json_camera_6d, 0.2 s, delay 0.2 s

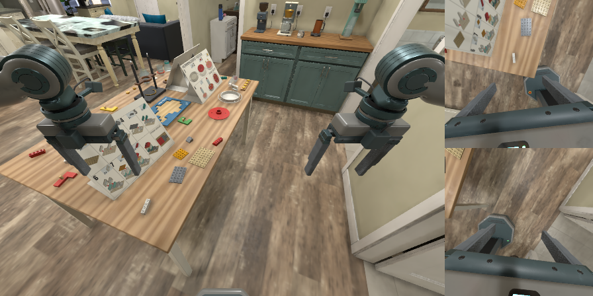R 301 58 470, 0 71 71, 100 0 0, 128. L -299 58 471, 0 71 71, 100 0 0, 128. Base. Head 0 45. Camera 713, 0 -71 -71
{"right": {"position": [0.301, 0.058, 0.470], "rotation": [0.001, -0.708, 0.706, 1.000, 0.004, 0.003], "gripper": 0.128}, "left": {"position": [-0.299, 0.058, 0.471], "rotation": [0.001, -0.705, 0.709, 1.000, 0.001, -0.001], "gripper": 0.128}, "base": [0.000, 0.000, 0.000], "head": [0.001, 0.781]}

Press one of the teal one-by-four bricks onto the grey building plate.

{"right": {"position": [0.301, 0.058, 0.470], "rotation": [0.001, -0.708, 0.707, 1.000, 0.005, 0.003], "gripper": 0.128}, "left": {"position": [-0.299, 0.058, 0.471], "rotation": [0.001, -0.705, 0.709, 1.000, 0.001, -0.001], "gripper": 0.128}, "base": [-0.040, 0.047, -0.045], "head": [0.001, 0.781]}
